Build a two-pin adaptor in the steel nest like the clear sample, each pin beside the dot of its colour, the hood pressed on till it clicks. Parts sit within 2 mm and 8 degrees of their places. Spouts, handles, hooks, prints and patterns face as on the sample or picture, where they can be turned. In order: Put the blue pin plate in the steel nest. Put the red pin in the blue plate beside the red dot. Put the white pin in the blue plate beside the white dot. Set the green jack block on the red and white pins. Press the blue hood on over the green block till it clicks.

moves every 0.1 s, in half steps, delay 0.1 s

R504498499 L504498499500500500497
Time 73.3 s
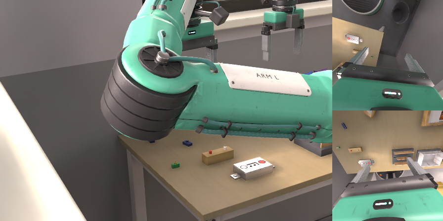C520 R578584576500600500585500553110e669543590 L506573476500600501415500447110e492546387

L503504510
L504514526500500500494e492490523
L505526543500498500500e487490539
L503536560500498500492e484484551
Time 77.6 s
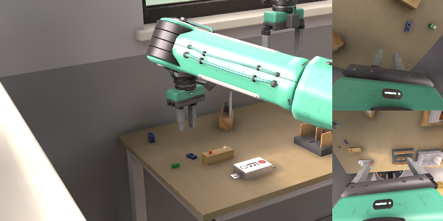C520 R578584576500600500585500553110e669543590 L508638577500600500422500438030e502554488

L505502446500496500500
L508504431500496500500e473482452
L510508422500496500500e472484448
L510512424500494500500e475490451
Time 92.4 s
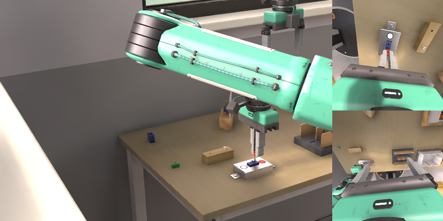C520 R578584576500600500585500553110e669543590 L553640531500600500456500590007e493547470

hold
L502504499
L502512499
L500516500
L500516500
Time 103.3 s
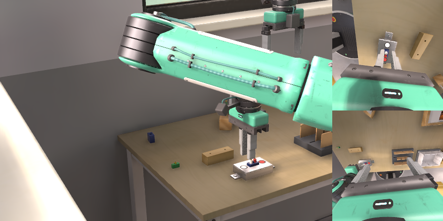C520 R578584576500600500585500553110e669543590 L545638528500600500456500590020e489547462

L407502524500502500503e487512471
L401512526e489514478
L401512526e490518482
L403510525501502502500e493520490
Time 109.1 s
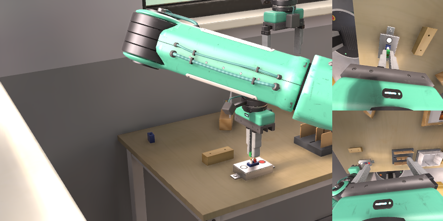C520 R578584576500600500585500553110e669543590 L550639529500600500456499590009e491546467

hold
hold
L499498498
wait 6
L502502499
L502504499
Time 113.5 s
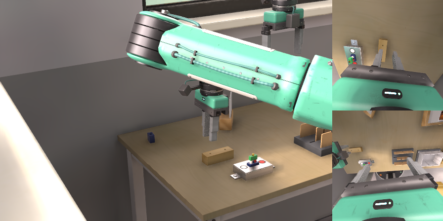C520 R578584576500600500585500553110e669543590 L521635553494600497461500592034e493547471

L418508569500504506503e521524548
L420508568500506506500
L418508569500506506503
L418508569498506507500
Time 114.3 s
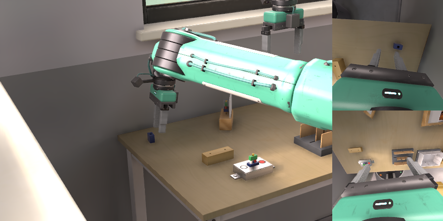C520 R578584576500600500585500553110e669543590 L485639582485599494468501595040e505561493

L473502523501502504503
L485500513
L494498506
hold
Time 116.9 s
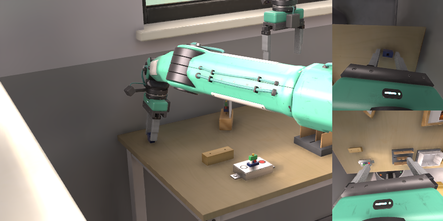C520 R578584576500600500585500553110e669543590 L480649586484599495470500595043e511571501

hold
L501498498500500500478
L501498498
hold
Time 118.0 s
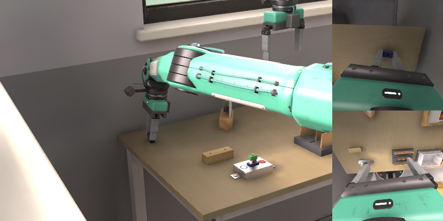C520 R578584576500600500585500553110e669543590 L480648587484599494470500595028e511571501

L514440485500508500500e487454483
L530438474500516500500
L544452459500524500500
L558476449499534498500
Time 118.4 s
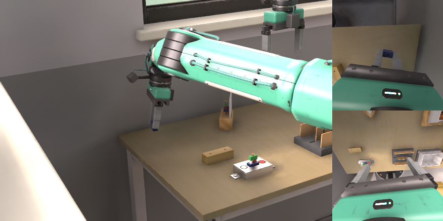C520 R578584576500600500585500553110e669543590 L484636583483598496478500598028e507561496

L565488445499538498500
L567490444500538500500e471472452
L567490444500538500500e477474457
L567490444499538498500e480480460
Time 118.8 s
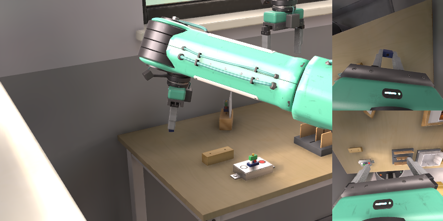C520 R578585576500600500585500553110e669543590 L498634571482598502507500600028e498552482

L567492444499538498500e483484463
L567492444498538499500e486486467
L565490447498538499500e489486472
L565490447499536498500e489488472
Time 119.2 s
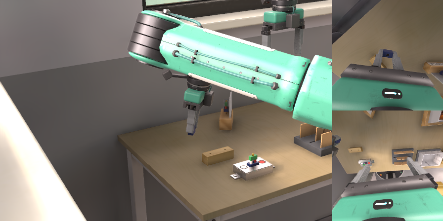C520 R578584576500600500585500553110e669543590 L513632559483598506536500593028e494547473

L567492446500536500500e490492474
L567490444500538500500e490494474
L565490445499538498500e494492479
L565492447499538498500
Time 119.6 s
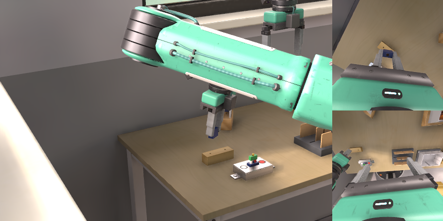C520 R578584576500600500585500553110e669543590 L527630548486598511561500579028e491544466

L565492447498536501500
L565490447498536501500
L562490450499534498500e499492490
L553494455499530498500e500492492
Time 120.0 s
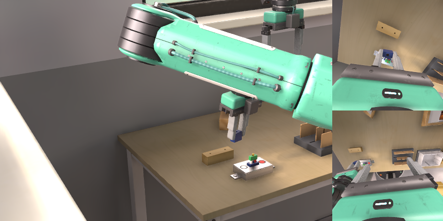C520 R578585576500600500585500553110e669543590 L542628536489598514581500559028e490543462

L541502464500524500500
L530512476500516500500
L519520486500510500500
L508522493
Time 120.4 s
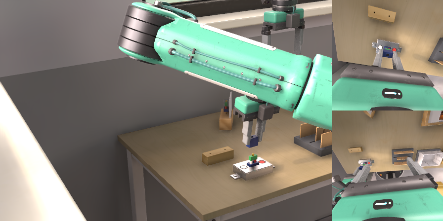C520 R578584576500600500585500553110e669543590 L550630529492598516589500545028e490542461

L505516496
L503510497
hold
hold
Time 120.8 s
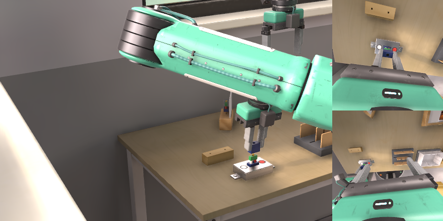C520 R578584576500600500585500553110e669543590 L550633529492598516590500545028e490544462

hold
hold
L500498500
L501498502
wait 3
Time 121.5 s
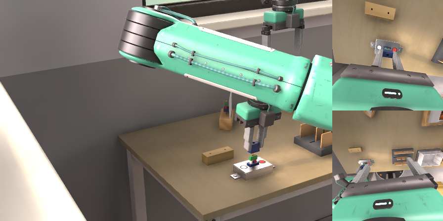C520 R578584576500600500585500553110e669543590 L550633529492598516589500545028e490544462

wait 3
L499504498
L499508498500502500500
L502510499
L502510499
L502510499
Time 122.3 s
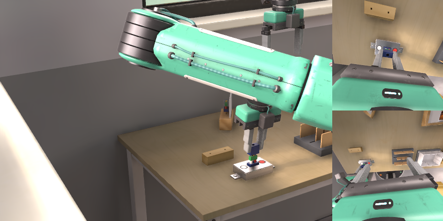C520 R578584576500600500585500553110e669543590 L550635529492598516590500544028e490545463

L502508499
L501504498
hold
hold
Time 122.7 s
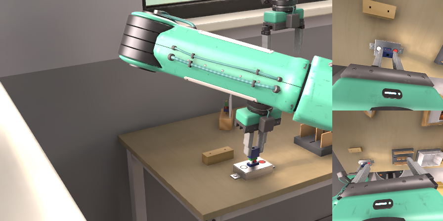C520 R578584576500600500585500553110e669543590 L550637529492598516590500544028e490546463

hold
L502504499
L502512499
L500514500
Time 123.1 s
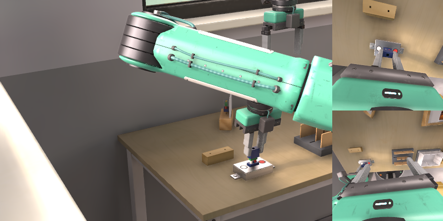C520 R578584576500600500585500553110e669543590 L550638529492598516590500544028e490547463

L500512500
L501512498
L501508498
L502504499
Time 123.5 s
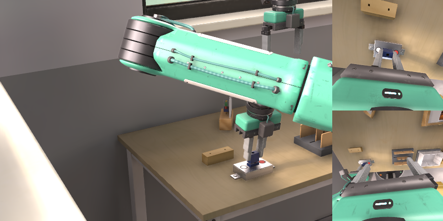C520 R578584576500600500585500553110e669543590 L550641529492598516590500544028e490549464

hold
hold
L502506499e501498504
L502512499
L500516500
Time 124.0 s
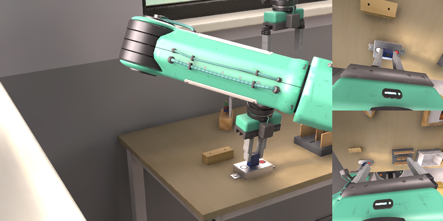C520 R578584576500600500585500553110e669543590 L550641529492598516590500544028e490548465

L500520500
L500524500
L500528500
L500532500
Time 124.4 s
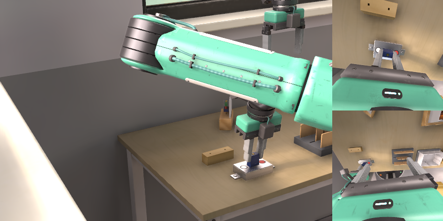C520 R579584576500600500585500553110e669543590 L550641529492598516590500544028e490548465

L500534500
L500534500
L500534500
hold
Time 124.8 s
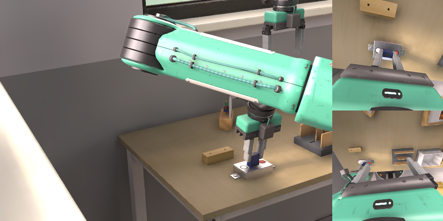C520 R579584576500600500585500553110e669543590 L550642529491598517590500544028e490549465

hold
L499522498
L501514498
L501506498
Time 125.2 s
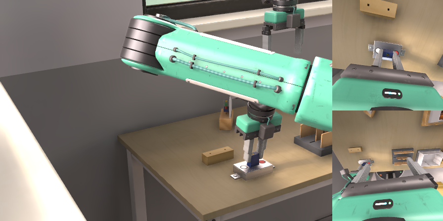C520 R579585576500600500585500553110e669543590 L550642529492598517590500544028e490549465

L503500495
L503496497
hold
L501496498
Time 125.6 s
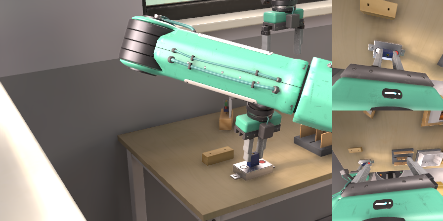C520 R578585576500600500585500553110e669543590 L550642529492598516590500544028e490549465

L501496498
hold
hold
hold
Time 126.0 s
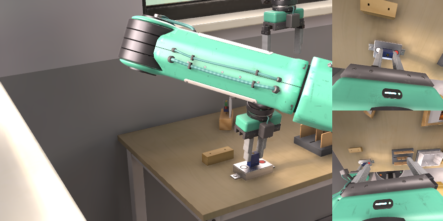C520 R578584576500600500585500553110e669543590 L550641529492598516590500544028e490548465

L502502499
L502506499
hold
hold
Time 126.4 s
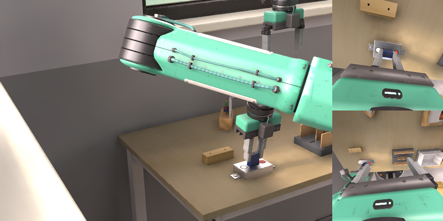C520 R578584576500600500585500553110e669543590 L550641529492598516590500544028e490549465

hold
L501500498500500500513
hold
hold
hold
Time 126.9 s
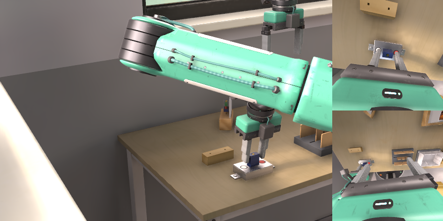C520 R578584576500600500585500553110e669543590 L550642529492598516590500544041e490549465

hold
hold
L502480499
L501462498498500501510
L495444491498500499500
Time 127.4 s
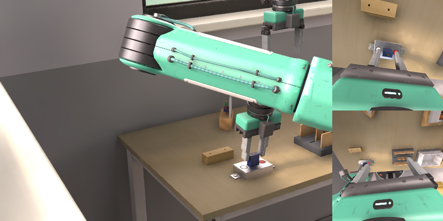C520 R578584576500600500585500553110e669543590 L550639529492598516590500544043e490548464

L488430483495500497528e496464459
L475424466488500495500e491464442
L465426454485500492528e486476427
L465436454485500492500
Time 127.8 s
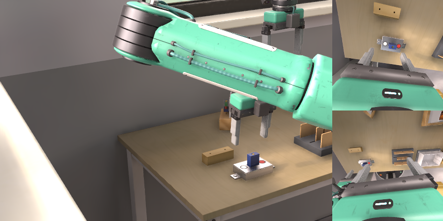C520 R578584576500600500585500553110e669543590 L546624524495599510590500544089e489541455

L471446461486500494509
L479460473491500497500
L486474481493500498500
L495486489
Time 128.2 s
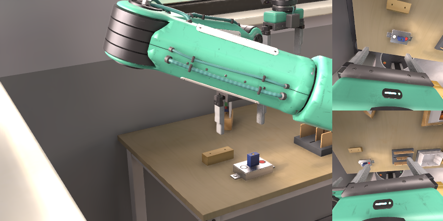C520 R578584576500600500585500553110e669543590 L539613516500600502590499544109e487538441

L498492494
hold
hold
L502498499
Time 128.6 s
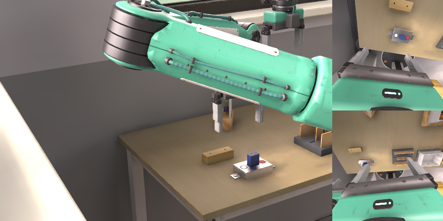C520 R578584576500600500585500553110e669543590 L539612515500600500590500544109e486538439

hold
hold
hold
hold
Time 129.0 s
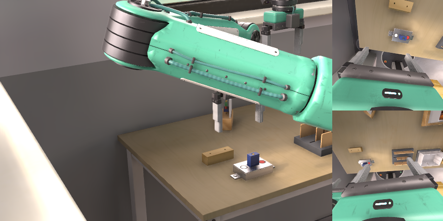C520 R578584576500600500585500553110e669543590 L539612515500600500590500544109e486538440

hold
hold
hold
hold
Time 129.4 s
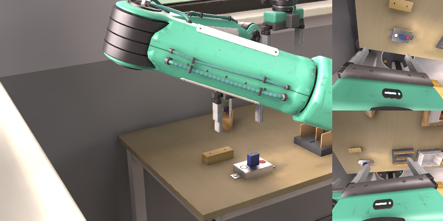C520 R578584576500600500585500553110e669543590 L539612515500600500590500544109e486538440

done
